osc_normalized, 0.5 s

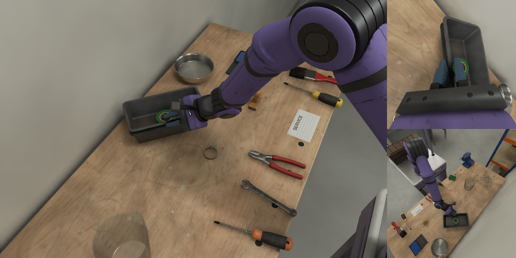R 939 -187 103, 79 26 -56, 60 -55 58, 16. Camera 573 324 827, 31 -55 -78, -87 -49 -1

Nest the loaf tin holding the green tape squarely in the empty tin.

[-0.232, 0.034, 0.386, 0.004, 0.002, 0.000, -0.77]
